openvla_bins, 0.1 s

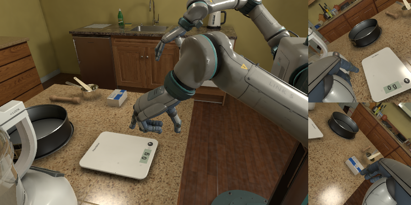R 70 -195 849, 2 86 51, -100 5 -3, 93, tips 15 -10 122, 21 103 119, 4 105 123, -13 105 119, -28 101 98. L -1 63 480, 7 79 61, 99 0 -11, 62, tips 15 10 122, 21 -103 119, 6 -31 92, -9 -31 101, -17 -32 87. Camera 482, -2 -86 -51

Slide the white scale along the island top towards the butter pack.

128 128 128 128 128 128 255 128 128 128 128 128 128 128 128 128 128 128 128 128 128 128 113 140 132 130 131 129 170 128 128 128 128 128 128 128 128 128 128 128 127 128 129 126
